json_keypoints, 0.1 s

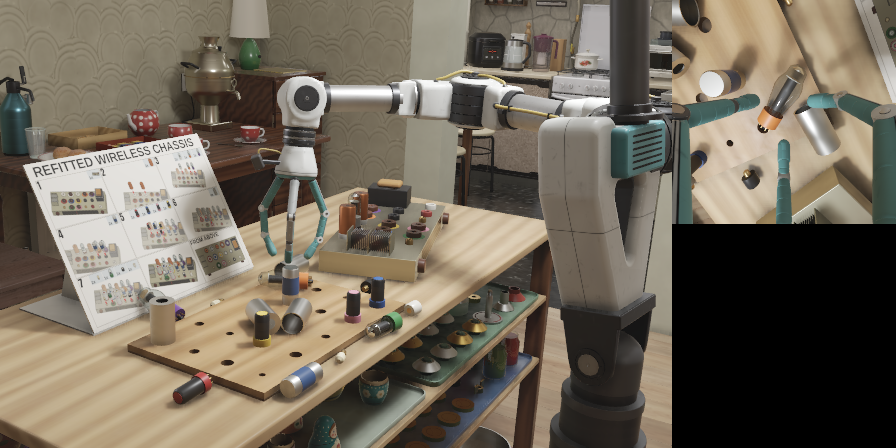R 591 95 79, -5 14 -99, 67 -73 -14, 61, tips 0 -37 199, 31 18 199, -32 18 199. Base. Camera -419 1091 548, 64 -71 -28, -74 -68 3
{"arm": {"points": [597.7, 78.3, 198.1, 564.5, 124.8, 85.1, 618.3, 65.6, 73.8], "thumb": [0.0, -37.2, 199.3], "index": [31.5, 18.0, 199.2], "middle": [-32.1, 18.4, 199.4]}, "base": [0.0, 0.0, 0.000]}

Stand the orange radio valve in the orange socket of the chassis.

{"arm": {"points": [597.3, 77.9, 193.0, 564.1, 124.9, 80.1, 618.2, 65.2, 68.7], "thumb": [0.0, -37.5, 199.3], "index": [31.8, 18.1, 199.2], "middle": [-32.3, 18.1, 199.4]}, "base": [0.0, 0.1, 0.000]}
